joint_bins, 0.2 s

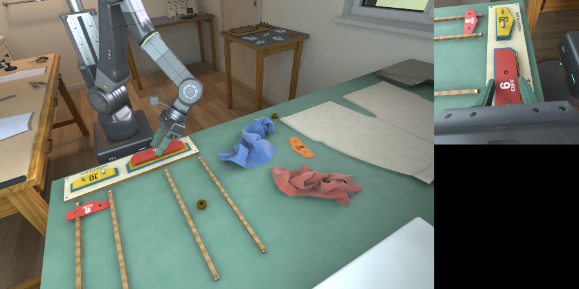R joints -44 35 106 -31 73 -29, 407 102 830, 2 -68 -74, -100 -3 0, 45. Torso joints 324. Base. Camera 1059 56 1302, -73 30 -61, 43 90 -8

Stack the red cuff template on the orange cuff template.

128 131 129 127 125 130 86 128 128 128 128
